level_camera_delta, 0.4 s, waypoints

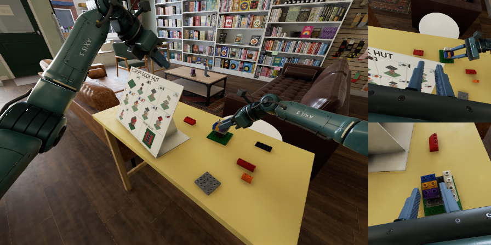R 173 367 544, -59 68 43, 59 0 81, 38. L -69 110 524, 51 71 49, 68 1 -73, 22. Base. Camera 451, 0 55 84, 100 0 0

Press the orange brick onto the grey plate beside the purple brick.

R510477464501522501500 L500500500
